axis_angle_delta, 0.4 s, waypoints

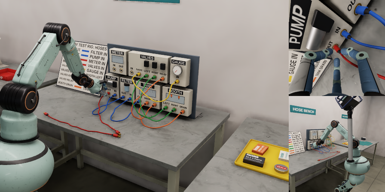R 668 123 80, 82 -2 -58, -58 2 -82, 25, tips 0 -20 146, 18 10 147, -18 10 147. Base. Camera -787 -1092 748, 79 50 -35, 53 -85 1

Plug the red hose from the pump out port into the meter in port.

position: -7.4 -2.7 2.8; rotation: 0.31 0.12 -0.94 15.7; gripper: 2.5; thumb: 0.0 0.0 0.0; index: 0.0 0.0 0.0; middle: -0.1 0.1 0.0
